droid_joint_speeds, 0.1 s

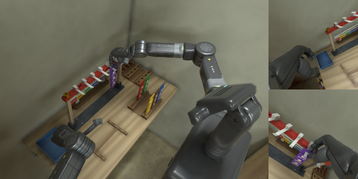R joints 96 58 -103 88 65 -40 40, 613 -333 317, 20 2 -98, 98 8 20, 3, tips 16 37 125, 24 56 125, 7 54 126, -10 42 58, -21 41 53. L joints 84 54 -86 127 44 -71 82, 459 146 323, 14 -17 -98, -99 -1 -14, 31, tips 15 -23 125, 24 -70 125, 6 -70 125, -10 -40 66, -22 -39 59. Torso joints 371. Base. Camera 70 386 1127, 32 -59 -74, -81 -58 11

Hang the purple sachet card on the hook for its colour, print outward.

[0.00, 0.00, 0.00, 0.00, 0.00, 0.00, 0.00, 0.89, -0.001, -0.015, -0.001, 0.000, 0.009, -0.001, 0.000, 0.056, -0.002, 0.001, 0.000, 0.021, -0.004, 0.000, 0.018, 0.00, 0.00, 0.00, 0.00, 0.00, 0.00, 0.00, 0.68, 0.000, 0.000, 0.000, 0.000, 0.000, 0.000, 0.000, 0.000, 0.000, 0.000, 0.000, 0.000, 0.000, 0.000, 0.000, 0.000, 0.000, 0.000, 0.00]
